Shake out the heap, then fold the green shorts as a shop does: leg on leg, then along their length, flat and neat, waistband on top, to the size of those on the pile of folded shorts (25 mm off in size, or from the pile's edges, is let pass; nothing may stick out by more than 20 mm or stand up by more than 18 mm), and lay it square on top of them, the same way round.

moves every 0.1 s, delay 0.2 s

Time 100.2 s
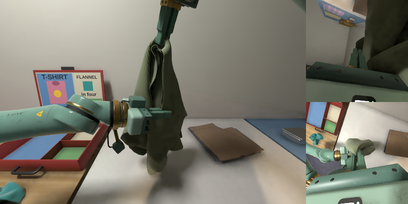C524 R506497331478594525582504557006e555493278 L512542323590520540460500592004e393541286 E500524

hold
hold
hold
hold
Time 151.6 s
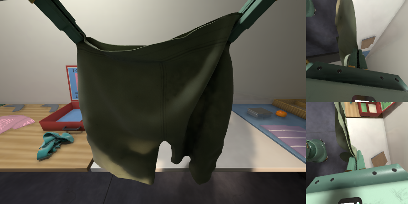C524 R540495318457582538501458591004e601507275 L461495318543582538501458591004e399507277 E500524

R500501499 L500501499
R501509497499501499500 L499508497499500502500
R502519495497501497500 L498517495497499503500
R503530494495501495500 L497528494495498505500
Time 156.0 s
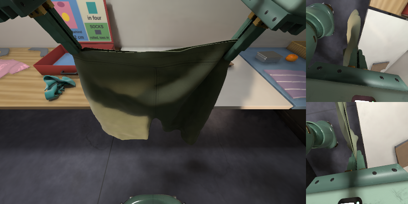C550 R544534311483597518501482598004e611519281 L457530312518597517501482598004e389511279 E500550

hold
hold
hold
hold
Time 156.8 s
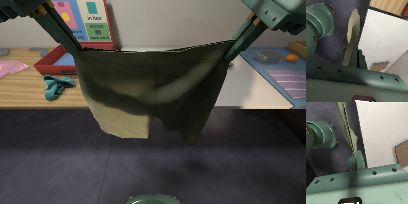C550 R544534311483597518501482598004e611519281 L457530312518597517501482598004e389511279 E500550

hold
hold
hold
hold
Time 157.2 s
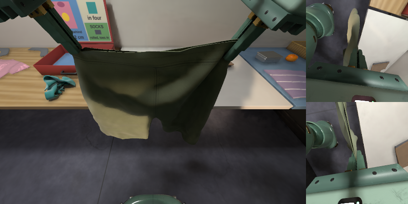C550 R544534311483597518501482598004e611519281 L457530312518597517501482598004e389511279 E500550

hold
hold
hold
hold
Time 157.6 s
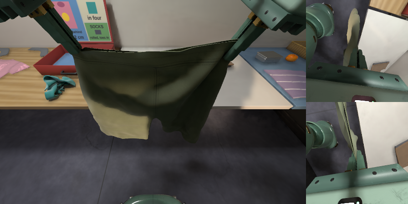C550 R544534311483597518501482598004e611519281 L457530312518597517501482598004e389511279 E500550

hold
hold
hold
hold
hold
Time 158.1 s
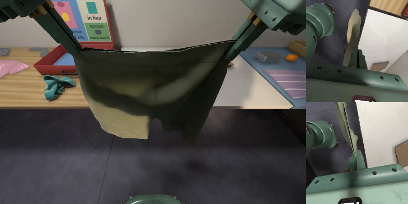C550 R544534311483597518501482598004e611519281 L457530312518597517501482598004e389511279 E500550

hold
hold
hold
hold
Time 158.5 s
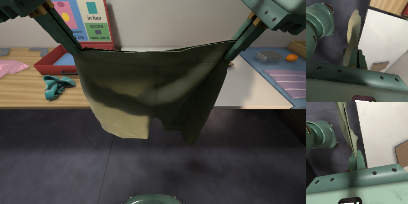C550 R544534311483597518501482598004e611519281 L457530312518597517501482598004e389511279 E500550

hold
hold
hold
hold
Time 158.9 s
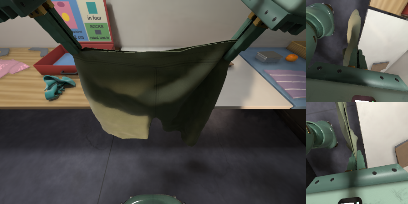C550 R544534311483597518501482598004e611519281 L457530312518597517501482598004e389511279 E500550

hold
hold
hold
hold
hold
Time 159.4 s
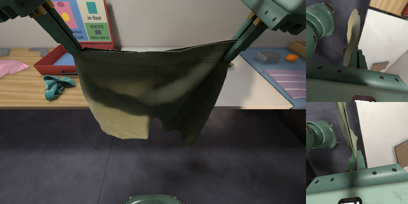C550 R544534311483597518501482598004e611519281 L457530312518597517501482598004e389511279 E500550

hold
hold
hold
hold
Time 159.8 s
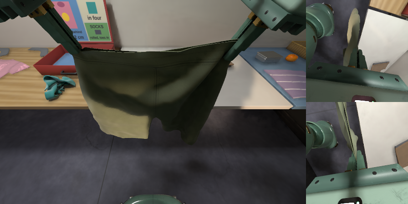C550 R544534311483597518501482598004e611519281 L457530312518597517501482598004e389511279 E500550

hold
hold
hold
hold
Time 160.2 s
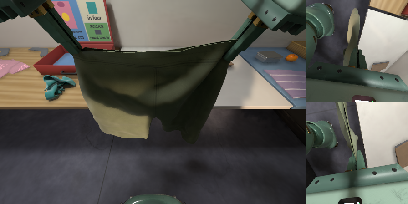C550 R544534311483597518501482598004e611519281 L457530312518597517501482598004e389511279 E500550

hold
hold
hold
hold
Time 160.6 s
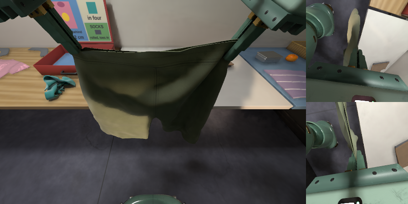C550 R544534311483597518501482598004e611519281 L457530312518597517501482598004e389511279 E500550

hold
hold
hold
hold
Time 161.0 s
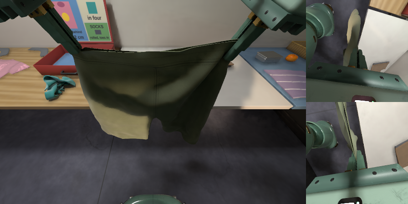C550 R544534311483597518501482598004e611519281 L457530312518597517501482598004e389511279 E500550

hold
hold
hold
hold
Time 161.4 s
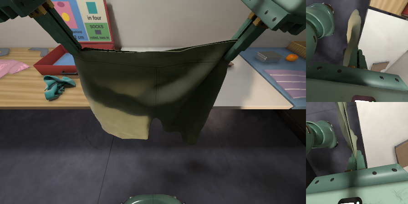C550 R544534311483597518501482598004e611519281 L457530312518597517501482598004e389511279 E500550

hold
hold
hold
hold
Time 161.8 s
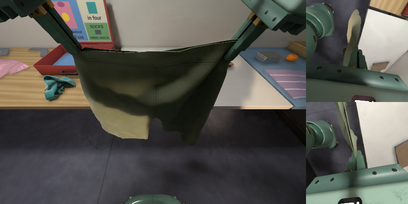C550 R544534311483597518501482598004e611519281 L457530312518597517501482598004e389511279 E500550

hold
hold
hold
hold
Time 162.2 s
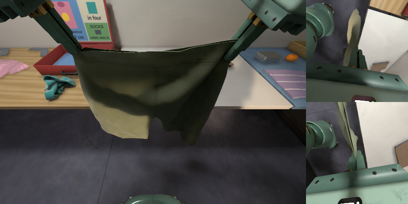C550 R544534311483597518501482598004e611519281 L457530312518597517501482598004e389511279 E500550

hold
hold
hold
hold
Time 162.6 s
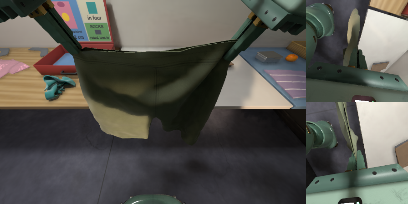C550 R544534311483597518501482598004e611519281 L457530312518597517501482598004e389511279 E500550

hold
hold
hold
hold
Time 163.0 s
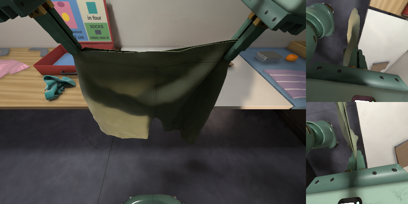C550 R544534311483597518501482598004e611519281 L457530312518597517501482598004e389511279 E500550

hold
hold
hold
hold
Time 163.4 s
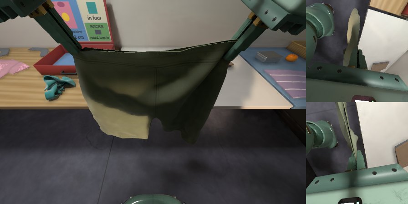C550 R544534311483597518501482598004e611519281 L457530312518597517501482598004e389511279 E500550

hold
hold
hold
hold
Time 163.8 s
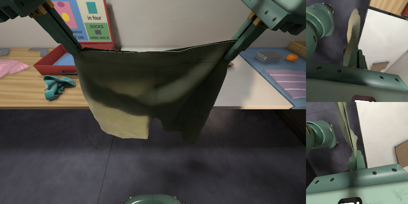C550 R544534311483597518501482598004e611519281 L457530312518597517501482598004e389511279 E500550

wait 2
R500528504 L500528504e495522507
R500558509 L500558508499500500500e492544510
R500573511497500500500e509549502 L499575511497500500500
R500571509495500500500 L499571509495500500500
R501544504496500501500 L500544504
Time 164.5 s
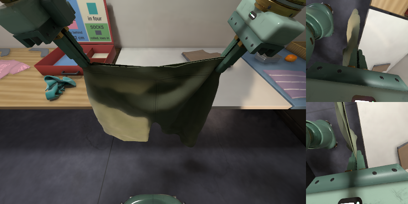C550 R544551315483597517501483599004e614533283 L457547315518597516501484599004e386527283 E500550

R501506499501500501500 L500506499501500500500
R501451492513500500500 L500451492513500500500
R500413488522500500500 L499414488522500501500
R500434488516500500500 L499434488517500501500
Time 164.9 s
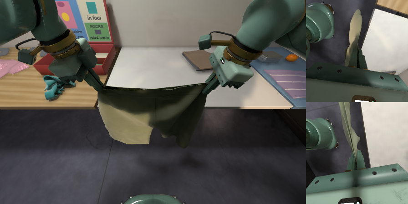C550 R544563316483597516501484599004e615535281 L457559316518597515501485599004e385529282 E500550

R500486496503500500500 L500486496504500500500
R500553513488500500500 L500554513487500500500
R500594519478500500500e499554508 L500595519477500500500e503557516
R500572511483500500500 L500572511483500500500e503545511
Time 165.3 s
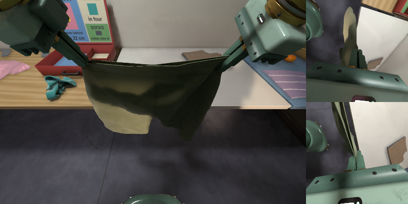C550 R544545314483593531501469595004e615531282 L457541315518593531501468595004e385525282 E500550

R500517500496500500500 L500517500497500500500
R500451488513500500500 L499450488513500500500
R501413482523500500500 L499413482522500501500
R501437486516500500500 L500437486516500501500
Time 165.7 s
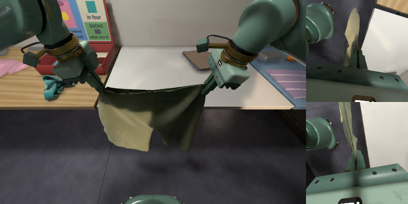C550 R544565316483597515501484599004e615536281 L457561317518597515501484599004e385530282 E500550

R500485496503500500500 L500485496504500500500
R500543510490500500500 L500544510490500500500
R500577515483500501500 L500577515483500500500e501548512
R500558509488500501500 L500557509488500500500e503537509
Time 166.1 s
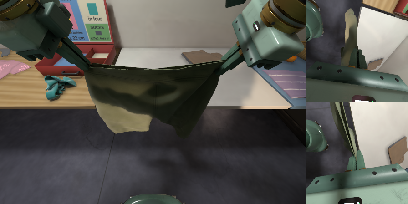C550 R544547314483593532501468595004e616531281 L457543314518593532501468595004e384525281 E500550

R501520501496500500500 L500520501
L499500497500500500500
R500499498
hold
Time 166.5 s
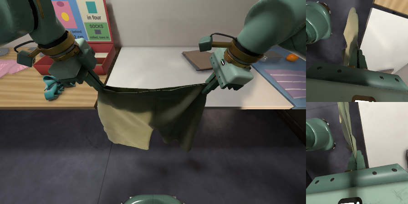C550 R544566316483597518501482598004e616539281 L457563317518597518501482598004e385535283 E500550

hold
hold
hold
hold
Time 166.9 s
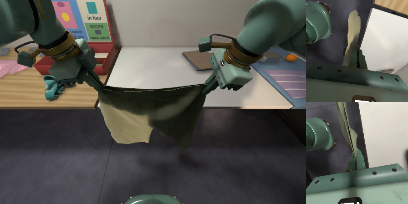C550 R544567316483597518501482598004e616539281 L457563317518597517501482598004e385535283 E500550

hold
L500499499
hold
hold
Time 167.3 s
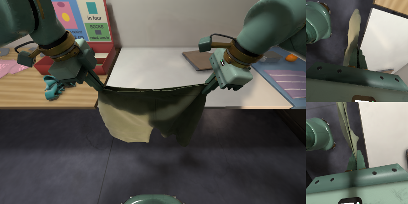C550 R544567316483597518501482598004e616539281 L457563317518597517501482598004e385535283 E500550

hold
hold
hold
hold
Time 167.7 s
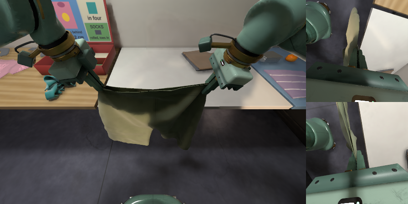C550 R544567316483597518501482598004e616539281 L457563317518597517501482598004e385535283 E500550

hold
hold
hold
hold
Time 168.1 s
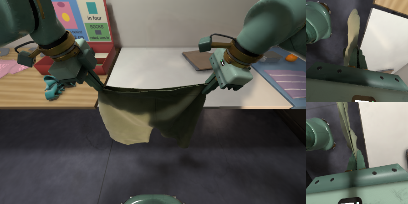C550 R544567316483597518501482598004e616539281 L457563317518597517501482598004e385535283 E500550

hold
hold
hold
hold
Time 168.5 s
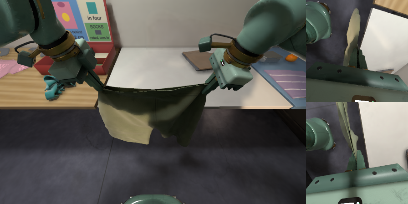C550 R544567316483597518501482598004e616539281 L457563317518597517501482598004e385535283 E500550

hold
hold
hold
hold
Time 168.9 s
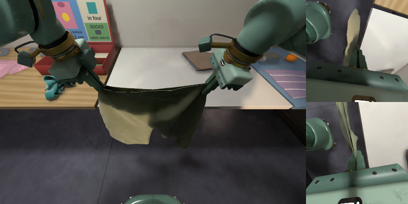C550 R544567316483597518501482598004e616539281 L457563317518597517501482598004e385535283 E500550

hold
hold
hold
R501504505 L500505504
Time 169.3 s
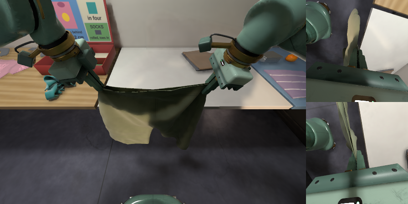C550 R544567316483597518501482598004e616539281 L457563317518597517501482598004e385535283 E500550

R501510511499500500500 L500511511499500500500
R501516518498500500500 L501518518498500500500
R502520523 L501522523
R502521526499500501500 L501522526499500500500
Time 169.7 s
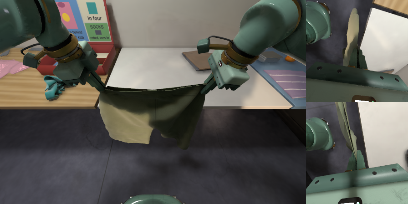C550 R544570320483597516501483599004e615541282 L457566321518597516501483599004e386539284 E500550

R501519528499500501500 L501521528498500500500
R501518529498500500500 L501520529
R501517529498500500500 L501518529499500500500
R501516530498500500500e485509511 L501516530498500500500
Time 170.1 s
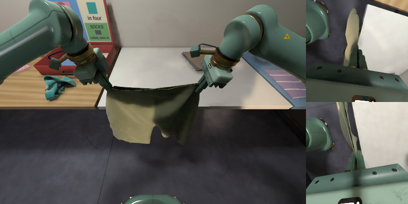C550 R545579332483598513501486599004e611545285 L458576332518598513501487599004e391546288 E500550

R501514530498500500500 L501515530498499501500
R501510526499500500500 L501511525499499501500
R501506518 L500507518499500500500
R500502509500500500500 L500503509
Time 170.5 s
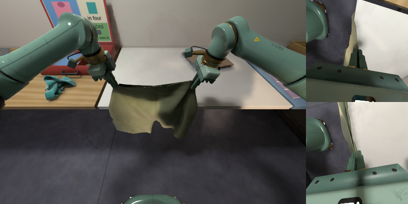C550 R546587344483598509501491600004e605547290 L458584345517598509501491600004e399549293 E500550

L500500502
hold
hold
hold
